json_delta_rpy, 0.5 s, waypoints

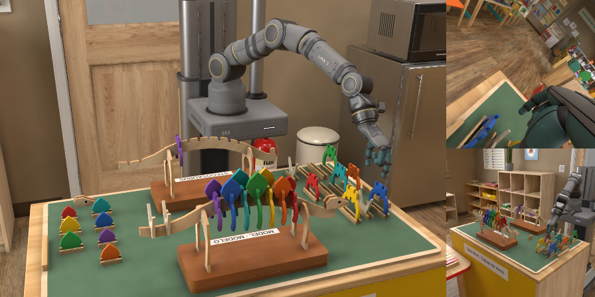R 660 192 135, -1 0 -100, 100 -1 -1, 37, tips 13 5 105, 13 73 105, 5 37 62. Base. Camera 1583 -530 653, -87 30 -39, 32 95 0

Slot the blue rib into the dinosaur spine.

{"arm": {"position": {"x": 9.3, "y": 19.1, "z": -31.0}, "rotation": {"roll": 0.3, "pitch": -0.5, "yaw": 0.3}, "thumb": {"thumb_x": 0.0, "thumb_y": 0.1, "thumb_z": 0.0}, "index": {"index_x": 0.0, "index_y": 0.2, "index_z": 0.0}, "middle": {"middle_x": 0.0, "middle_y": 0.0, "middle_z": 0.1}}, "base": {"forward": 0.0, "left": 0.1, "turn_left": 0.0}}
